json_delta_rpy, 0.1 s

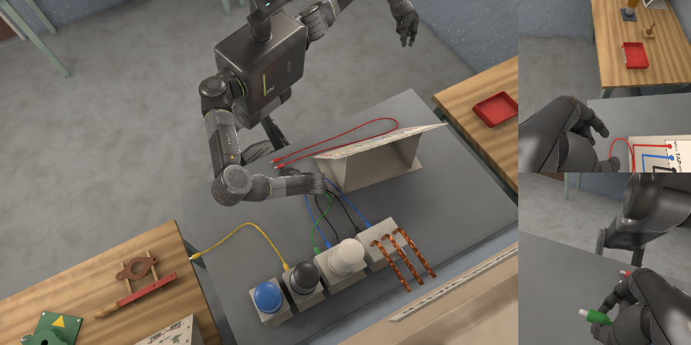R 293 -206 916, -8 -36 -93, -92 38 -7, 4, tips 16 34 124, 15 60 125, 7 45 62, -10 43 55, -22 42 50. L 288 430 1204, 53 -46 -71, -13 -88 46, 16, tips 15 -25 124, 16 -69 126, 7 -43 74, -10 -40 66, -21 -39 59. Base. Camera 629 -528 2089, -34 24 -91, 67 74 -6

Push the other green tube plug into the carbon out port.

{"right": {"position": {"x": 4.8, "y": -3.5, "z": 2.6}, "rotation": {"roll": 0.4, "pitch": -0.3, "yaw": 4.0}, "grip": 0.00}}
